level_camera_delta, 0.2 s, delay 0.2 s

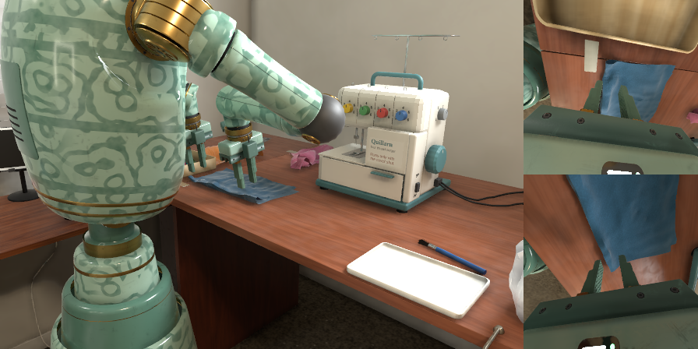R -37 359 1058, 13 98 11, 74 -18 65, 30. L -186 358 1194, 12 99 12, 73 -16 66, 30. Base. Camera 416, 0 31 95, 100 0 0

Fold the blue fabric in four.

R494484511497531507500 L528484513496531508500
